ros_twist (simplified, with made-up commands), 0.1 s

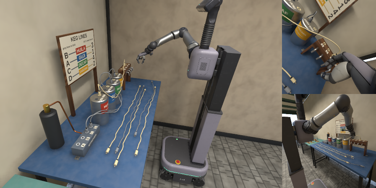R 536 -294 273, 6 -8 -99, 100 3 6, 19, tips 13 24 104, 20 56 106, 5 55 105, -8 34 55. Base. Camera 305 1144 726, 13 -87 -48, -98 -17 5

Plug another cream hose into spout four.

twist: {linear: {x: -0.003, y: 0.000, z: 0.004}, angular: {x: 0.00, y: 0.00, z: 0.00}}
gripper: {position: 0.019}
thumb: {thumb_x: 0.000, thumb_y: 0.000, thumb_z: 0.000}
index: {index_x: 0.000, index_y: 0.000, index_z: 0.000}
middle: {middle_x: 0.000, middle_y: 0.000, middle_z: 0.000}
ring: {ring_x: 0.000, ring_y: 0.000, ring_z: 0.000}
cmd_vel: {linear: {x: 0.000, y: 0.000}, angular: {z: 0.00}}
